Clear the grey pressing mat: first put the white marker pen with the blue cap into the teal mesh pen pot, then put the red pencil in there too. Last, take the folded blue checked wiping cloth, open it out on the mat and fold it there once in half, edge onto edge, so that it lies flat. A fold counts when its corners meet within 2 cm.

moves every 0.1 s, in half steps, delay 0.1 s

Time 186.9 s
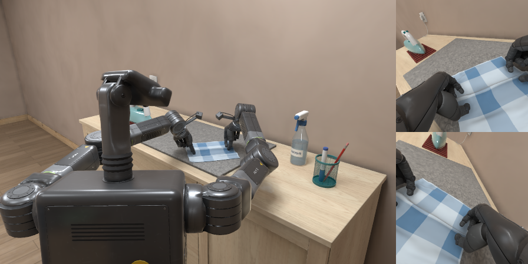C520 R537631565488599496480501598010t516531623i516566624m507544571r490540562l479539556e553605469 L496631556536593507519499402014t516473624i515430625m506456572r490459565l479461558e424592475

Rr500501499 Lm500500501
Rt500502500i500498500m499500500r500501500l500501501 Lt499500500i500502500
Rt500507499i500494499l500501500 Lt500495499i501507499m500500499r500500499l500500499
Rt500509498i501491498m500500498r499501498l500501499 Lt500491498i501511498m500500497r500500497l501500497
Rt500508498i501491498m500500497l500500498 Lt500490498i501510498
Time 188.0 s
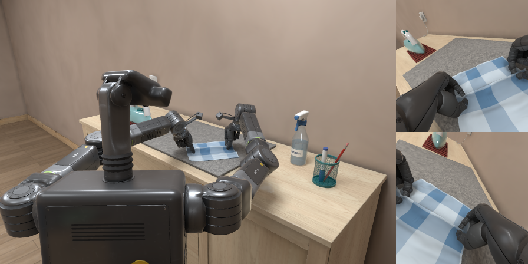C520 R537632565488599496480502598000t516540621i516556623m506545563r490542557l478542551e553605469 L496632556536593506519499402000t517461622i517444623m507456566r491460559l479460553e424592475

Lt499496499i500503499
Rt500504499i500496499 Lm500499498l500499499
Ri501495499 Lt499502501i500498501r500498499
R498496499t501505499 L498496496t499502501m500499500r500499500
R498494499 L498494496t499501501i500499501l500500501
R497492498t500506498 L498492496m500500501r500500501
Rt500507498i501494498 Lt499501501m500500502r500500501l501501501
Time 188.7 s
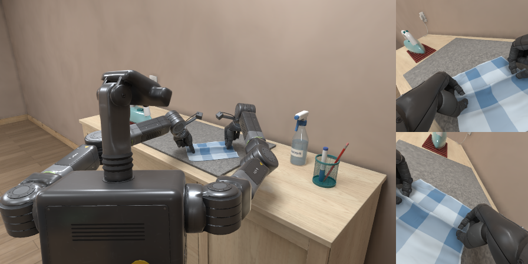C520 R537631565488599496480502598000t516540623i517555624m506545563r490543556l478542551e553604469 L496632556536593506520499402000t516461622i517443624m507455564r490458557l478458552e424592475

R498492496 L497494498r500500502l501501501
Lt500499500i500502500m500500502r500500501
L498496499t500501501i499497501m499501509r500502508l500502507
Lt500498501i500500501
Li500501501
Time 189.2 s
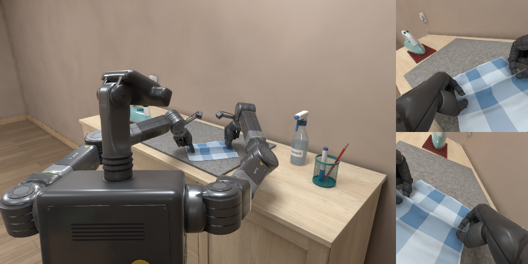C520 R537631565488599496480502598000t516541623i517555624m506545563r490543556l478542551e553604469 L496631556536593506520499402000t515462624i516442624m506457570r490459562l479460556e424591475

Lt500497501
Lt500496500i500503500
Lt500495500i500504500
Lt500494499i500504500
Li501505500
